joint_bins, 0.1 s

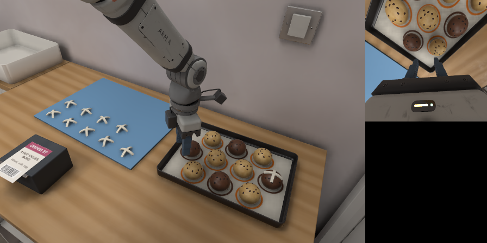R joints 14 42 97 0 42 29, 611 -134 85, 0 0 -100, -67 -74 0, 40. Torso joints 556. Base. Camera 182 -363 558, 68 37 -63, 50 -86 4

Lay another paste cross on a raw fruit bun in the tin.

120 124 136 128 124 136 93 128 128 128 128
